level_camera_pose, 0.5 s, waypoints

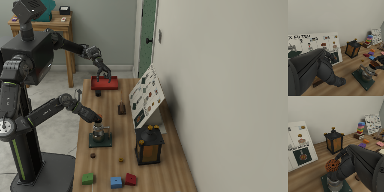R -185 920 1138, 45 74 51, 75 0 -66, 26, tips 13 11 104, 13 62 105, 5 38 53, -9 35 47, -18 35 43. L -183 844 1391, -6 71 -70, -100 0 8, 37, tips 12 -5 105, 13 -73 106, 6 -37 62, -8 -33 55, -18 -32 50. Base. Camera 1096, 4 56 83, 100 -7 0
R454730534545574551575500434026t500500500i500500500m500500500r500500500l500500500 L454711598494571430400500508037t500500500i500500500m500500500r500500500l500500500 B500500500

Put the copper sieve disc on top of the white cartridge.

R454734534545574551575500434011t501513498i502486497
